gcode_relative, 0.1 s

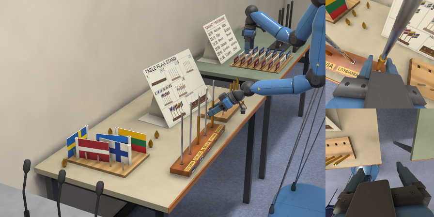R 519 -373 1033, 0 0 -100, 0 -100 0, 94. L 547 250 880, 78 13 -62, 16 -99 -1, 40. Base. Camera -108 2367 1865, 36 -84 -40, -92 -39 -1

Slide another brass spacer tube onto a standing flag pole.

T2 G91 G1 X-12.9 Y-1.7 Z4.9
